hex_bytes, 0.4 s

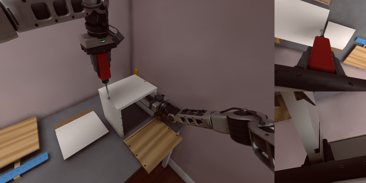R 59 451 558, -64 -3 77, -77 -1 -64, 15. L -138 202 424, -11 99 13, -73 1 -68, 42. Base. Head -10 38. Camera 1352, 0 61 79, 100 0 0

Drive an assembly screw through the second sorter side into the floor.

800800800800800800FFF8047FB817800800800B63800800800800800
